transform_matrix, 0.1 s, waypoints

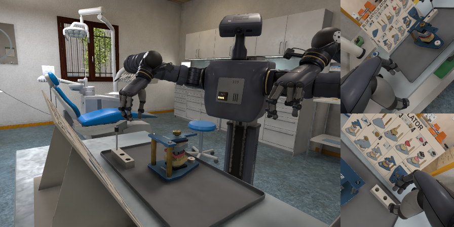R 550 -159 171, -1 0 -100, 100 -2 -1, 30, tips 15 25 125, 23 69 126, 6 69 125, -10 40 66, -21 39 60. L 389 279 227, 0 0 -100, -87 50 0, 68, tips 15 -5 125, 24 -88 125, 6 -88 126, -10 -40 66, -22 -39 59. Camera 1031 389 330, -76 -61 -20, -63 77 3
right matrix: 0.016 1.000 -0.009 0.550 1.000 -0.016 0.000 -0.159 0.000 -0.009 -1.000 0.171; gripper: 0.030; thumb: 0.015 0.025 0.125; index: 0.023 0.069 0.126; middle: 0.006 0.069 0.125; ring: -0.010 0.040 0.066; little: -0.021 0.039 0.060
left matrix: -0.499 -0.867 -0.001 0.389 -0.867 0.499 0.003 0.279 -0.002 0.003 -1.000 0.227; gripper: 0.068; thumb: 0.015 -0.005 0.125; index: 0.024 -0.088 0.125; middle: 0.006 -0.088 0.126; ring: -0.010 -0.040 0.066; little: -0.022 -0.039 0.059

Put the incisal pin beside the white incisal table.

right matrix: -0.218 0.976 -0.010 0.568 0.976 0.218 0.000 -0.226 0.002 -0.010 -1.000 0.151; thumb: 0.015 0.024 0.125; index: 0.023 0.070 0.126; ring: -0.010 0.040 0.067
left matrix: -0.492 -0.871 -0.002 0.389 -0.871 0.492 -0.001 0.280 0.001 0.001 -1.000 0.227; middle: 0.006 -0.089 0.126; little: -0.021 -0.039 0.059
